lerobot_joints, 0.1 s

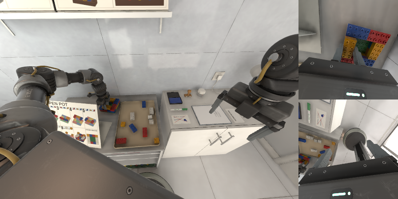R joints 135 24 -103 128 -68 36 -133, 381 -145 404, 0 0 -100, -51 -86 0, 110. L joints 81 64 -105 86 -69 -6 37, 458 551 62, -2 8 -100, 97 26 0, 30. Torso joints 753. Base. Camera 124 31 688, 63 27 -73, 39 -92 0
{"right_j1.pos": 135.1, "right_j2.pos": 24.1, "right_j3.pos": -102.6, "right_j4.pos": 128.4, "right_j5.pos": -68.1, "right_j6.pos": 36.0, "right_j7.pos": -132.8, "right_grip.pos": 100, "left_j1.pos": 81.1, "left_j2.pos": 64.4, "left_j3.pos": -105.1, "left_j4.pos": 85.7, "left_j5.pos": -69.2, "left_j6.pos": -5.8, "left_j7.pos": 36.5, "left_grip.pos": 28, "t1.pos": 752.6, "forward.pos": 0.0, "left.pos": 0.0, "turn_left.pos": 0.0}

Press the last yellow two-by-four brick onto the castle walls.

{"right_j1.pos": 135.1, "right_j2.pos": 24.1, "right_j3.pos": -102.6, "right_j4.pos": 128.4, "right_j5.pos": -68.1, "right_j6.pos": 36.0, "right_j7.pos": -132.8, "right_grip.pos": 100, "left_j1.pos": 80.5, "left_j2.pos": 65.4, "left_j3.pos": -104.5, "left_j4.pos": 84.6, "left_j5.pos": -67.7, "left_j6.pos": -3.3, "left_j7.pos": 34.3, "left_grip.pos": 18, "t1.pos": 752.6, "forward.pos": 0.0, "left.pos": 0.0, "turn_left.pos": 0.0}
